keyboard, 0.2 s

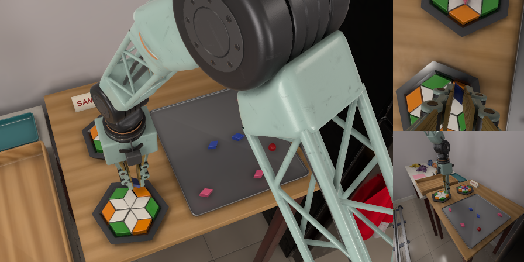R -125 940 528, 0 100 2, 94 -1 35, 17. Camera 1026, 3 81 59, 100 -4 0

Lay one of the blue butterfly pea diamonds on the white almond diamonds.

> a13 f3 s24 e7 x1
